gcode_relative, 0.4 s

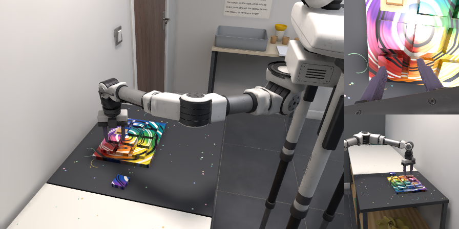R 843 87 70, 0 0 -100, -94 -33 0, 55. Base. Camera 439 933 749, 17 -84 -52, -98 -21 3

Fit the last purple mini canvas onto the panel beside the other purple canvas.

G91 G1 X-48.7 Y96.8 Z0.7 A-0.1 B0.1 C37.5 S71.2
